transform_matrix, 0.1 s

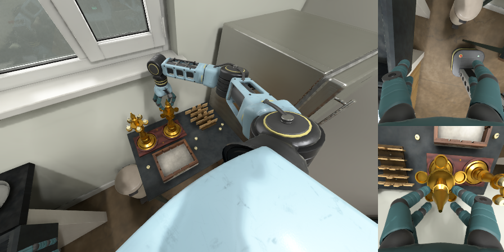R 562 -298 263, -1 0 -100, 16 99 0, 38, tips 19 -27 131, 19 28 131, -19 27 131, -19 -27 131. L 339 393 209, 0 0 -100, 0 -100 0, 112, tips 19 66 131, 19 -66 131, -19 -66 131, -19 66 131. Base. Head -43 55. Camera 107 -48 765, 42 -39 -82, -68 -73 0
right matrix: -0.987 0.161 -0.009 0.562 0.161 0.987 0.001 -0.298 0.009 0.000 -1.000 0.263; gripper: 0.038; thumb: 0.019 -0.027 0.131; index: 0.019 0.028 0.131; middle: -0.019 0.027 0.131; ring: -0.019 -0.027 0.131
left matrix: 1.000 0.000 -0.002 0.339 0.000 -1.000 -0.001 0.393 -0.002 0.001 -1.000 0.209; gripper: 0.112; thumb: 0.019 0.066 0.131; index: 0.019 -0.066 0.131; middle: -0.019 -0.066 0.131; ring: -0.019 0.066 0.131
base: 0.000 0.000 0.000
head: -0.748 0.957

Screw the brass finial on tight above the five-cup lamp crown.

right matrix: -0.897 -0.442 -0.009 0.560 -0.442 0.897 -0.005 -0.286 0.010 0.000 -1.000 0.263; gripper: 0.039; index: 0.019 0.028 0.132
left matrix: 1.000 0.000 -0.001 0.338 0.000 -1.000 -0.001 0.393 -0.001 0.001 -1.000 0.210
